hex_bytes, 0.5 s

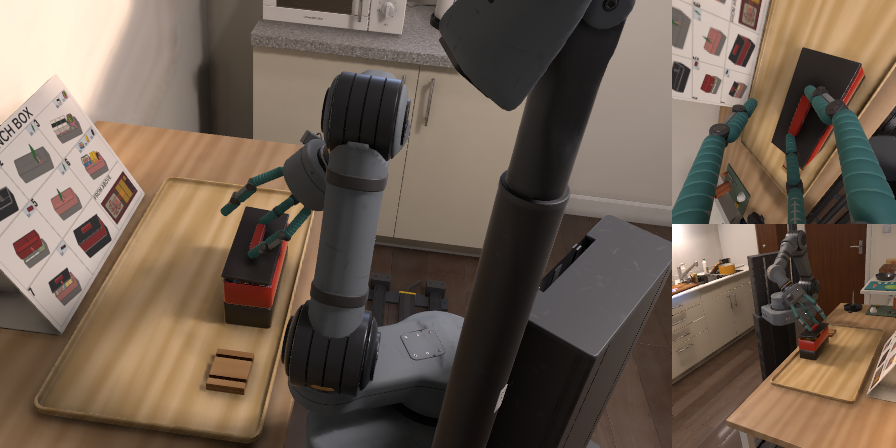R -96 702 924, -66 75 12, 48 29 83, 82. Base. Camera 1672, 4 59 80, 100 -7 0

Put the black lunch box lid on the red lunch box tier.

7D37FE81B83A7D583A616800800800
